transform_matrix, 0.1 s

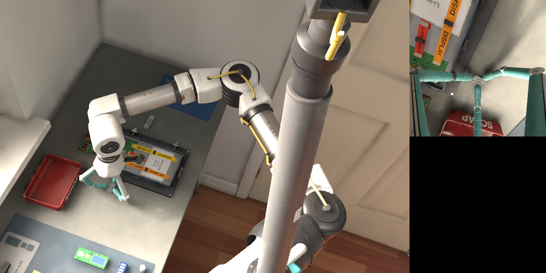R 546 45 764, 0 0 -100, -48 88 0, 22, tips 0 -18 167, 15 9 168, -15 9 167. Camera -29 344 2037, 37 -42 -83, -62 -77 11
matrix: -0.875 -0.484 -0.001 0.546 -0.484 0.875 0.005 0.045 -0.001 0.005 -1.000 0.764; gripper: 0.022; thumb: 0.000 -0.018 0.167; index: 0.015 0.009 0.168; middle: -0.015 0.009 0.167

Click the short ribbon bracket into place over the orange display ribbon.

matrix: -0.875 -0.485 -0.001 0.545 -0.485 0.875 0.004 0.046 -0.001 0.004 -1.000 0.762
